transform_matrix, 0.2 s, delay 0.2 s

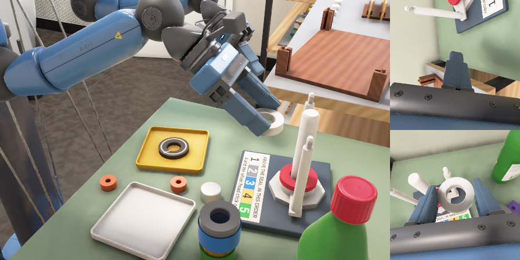R 606 -178 1088, 79 -10 -61, -12 -99 0, 58. L 555 108 1020, 70 -45 -56, -47 30 -83, 0. Base. Camera 644 -693 1418, -23 78 -58, 96 28 -1
right matrix: 0.602 -0.121 0.789 0.606 -0.070 -0.993 -0.098 -0.178 0.796 0.004 -0.606 1.088; gripper: 0.058
left matrix: -0.540 -0.474 0.695 0.555 -0.842 0.301 -0.448 0.108 0.004 -0.827 -0.562 1.020; gripper: 0.000
base: 0.000 0.000 0.000

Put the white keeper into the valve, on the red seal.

right matrix: 0.604 0.000 0.797 0.668 -0.003 -1.000 0.003 -0.109 0.797 -0.004 -0.604 1.090; gripper: 0.053
left matrix: -0.540 -0.474 0.695 0.555 -0.841 0.301 -0.449 0.108 0.004 -0.827 -0.562 1.020
